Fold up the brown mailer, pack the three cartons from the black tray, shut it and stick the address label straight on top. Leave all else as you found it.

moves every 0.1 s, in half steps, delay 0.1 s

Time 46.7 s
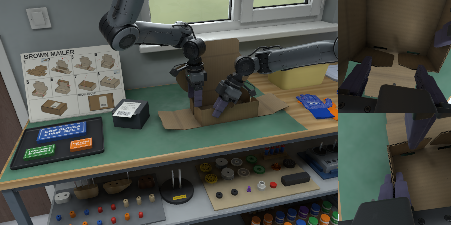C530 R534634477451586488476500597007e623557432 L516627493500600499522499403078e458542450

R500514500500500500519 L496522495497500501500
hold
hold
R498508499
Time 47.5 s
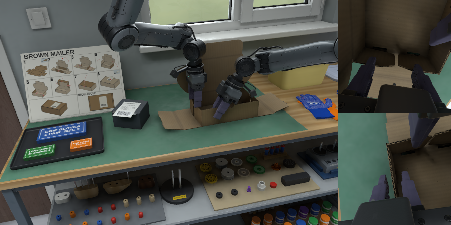C530 R535633477451586488476500597026e624557432 L516628493500600500522500402065e458542449

R557426516498502499500e504496480
R572444527494518494500e502496479
R584468538490536488474e506496480
R593486542488548485500e507496483
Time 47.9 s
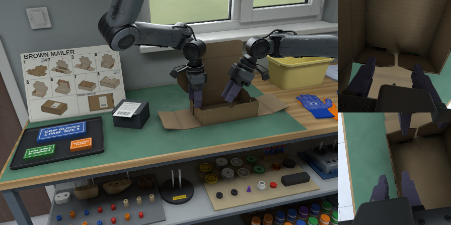C530 R547618481452587490482502598026e626556427 L516628493500600500522500402065e458542449

R595496543484556483500e503498486
R597502544484560483500e500500491
R597504544485560481500e513500505
R597502542485558481500e542498527
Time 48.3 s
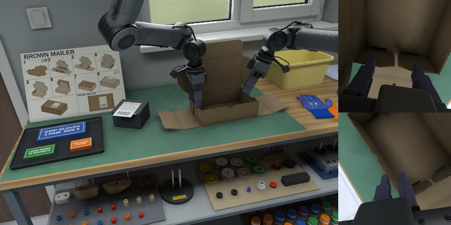C530 R568616491460592499524512596011e627555424 L516628493500600500522500402066e458542449

R598502545485558481500e563496544
R596504546485558481500e570494553
R592510544485560481500e569488557
R589520545486560484500e568482561
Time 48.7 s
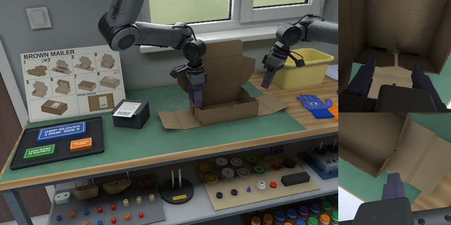C530 R589617500474597503565515574000e639554432 L516628493500600500522500402066e458542449

R587530546486558484500e561480564
R583542544484558483500e551478566
R573552541486552484500e532482555
R551570532492532489500e515490531
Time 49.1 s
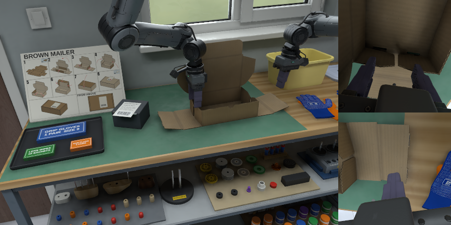C530 R609624511489599500593511536000e653550446 L516628493500600500522500402066e458542449

R528584519
R514574507
R505552503
R501528498
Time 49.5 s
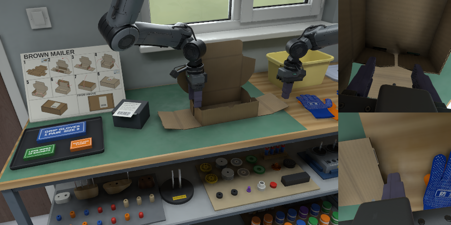C530 R617640516493600497597507522000e654549452 L516628493500600500522500402065e458542449

R499510497
hold
hold
hold
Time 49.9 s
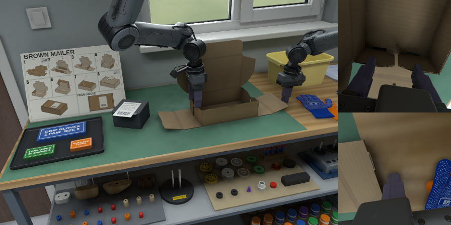C530 R617644515493600498597507522000e654549452 L516628493500600500522500402065e458542449

hold
R498500499
R496500498
hold
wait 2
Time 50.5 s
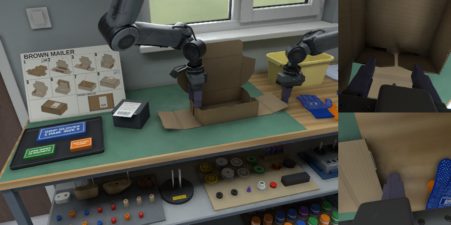C530 R616644515493600498597507523000e654549451 L516628493500600500522500402065e458542449

R487500502500498500500
R477500506501496503500
R478492504498496508500
R487482500497500514500
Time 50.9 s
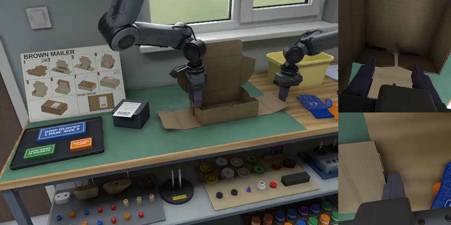C530 R613644516492600498597509525000e653549452 L516628493500600500522500402065e458542449

R483470498497500519500
R476462494493500521540
R468452492493500521540
R462446491495500518540e505498503
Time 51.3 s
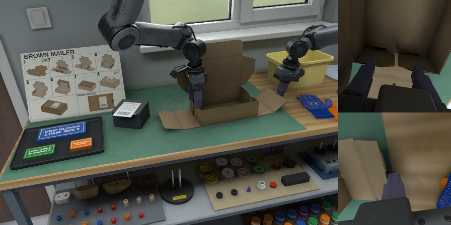C530 R609636515478597494594523524000e652549452 L516628493500600500522500403066e458542449

R460446490498500508540e519490512
R458448489500500500540e525484522
R452452488502500492540e516486529
R446458487503500486533e504490540
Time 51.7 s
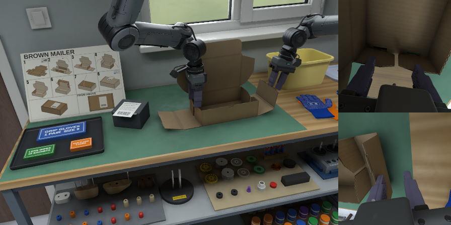C530 R600624513474596494593526524040e656548454 L516628493499600500523500403067e458542449

R439470486504500484500e492492550
R436482484505500482500e478494554
R431496481505500482500e463498557
R428506482504500484500e451500558
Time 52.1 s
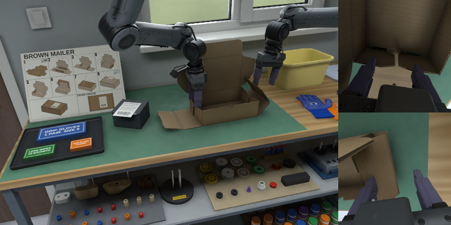C530 R587619509487599497596513524065e654546464 L516628493500600500523500403065e458542449

R437516482504500484500e446500555
R447524485504500484500e444498550
R466532491501500489500e463500528
R482536495500500496482e482502504
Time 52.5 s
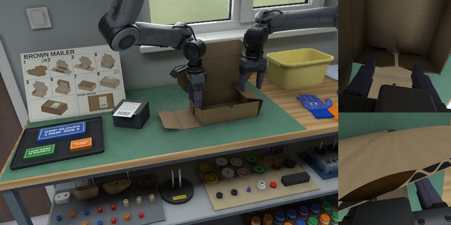C530 R574623506499600500597501525066e643546476 L516628493500600500522500403065e458543449

R487530495
R483524493
R495520497
R509516500
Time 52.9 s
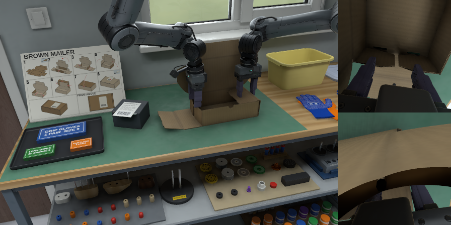C530 R570629505500600500597500524048e639546477 L516628493500600500522500402065e458542449

R517508502
R517504502
hold
hold
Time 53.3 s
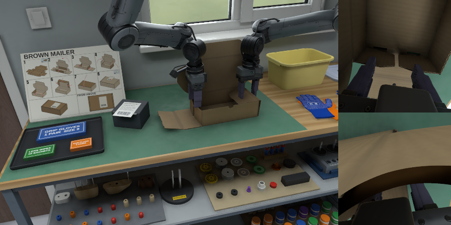C530 R572630506500600500597501524048e641546476 L516628493500600500522500402066e458542449

hold
R506502501500500500460
R506502501500500500460
R506502501501500498460
hold
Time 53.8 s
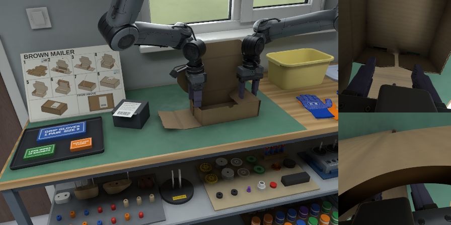C530 R572630506499600500597501525048e642546476 L516628493500600500522500402066e458542449

hold
R509502500499500497469
hold
hold
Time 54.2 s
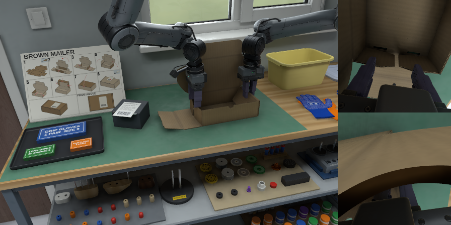C530 R574630506500600500597500525014e642546476 L516628493500600500522500402065e458542449

hold
hold
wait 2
R499500497
R503500499
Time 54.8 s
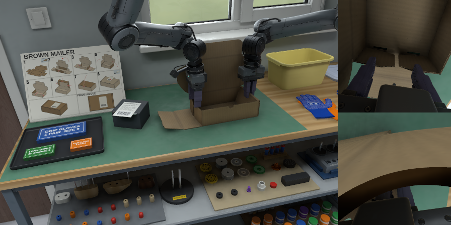C530 R574630506500600500597500525013e642546476 L516628493499600500522500403065e458542449

hold
hold
R501502498501500498500
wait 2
R500500500500500500500
R500500500500500500531
hold
